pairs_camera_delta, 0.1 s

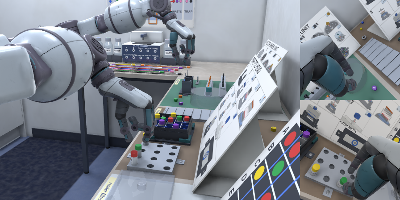R -34 97 789, 6 96 29, 95 3 -30, 13, tips 21 35 153, 23 81 155, 9 54 93. L 134 -176 1249, -1 95 30, -87 -16 47, 1, tips 21 -42 153, 24 -73 155, 9 -55 93. Camera 407, 0 -95 -30

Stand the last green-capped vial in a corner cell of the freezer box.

R: position x=+1 y=+2 z=+1 rotation rx=-0.2 ry=+0.0 rz=+0.2 grip=+1 thumb thumb_x=+0 thumb_y=+0 thumb_z=+0 index index_x=+0 index_y=+0 index_z=+0 middle middle_x=+0 middle_y=+0 middle_z=+0 | L: position x=+0 y=+0 z=+0 grip=-1 thumb thumb_x=+0 thumb_y=+0 thumb_z=+0 index index_x=+0 index_y=+0 index_z=+0 middle middle_x=+0 middle_y=+0 middle_z=+0
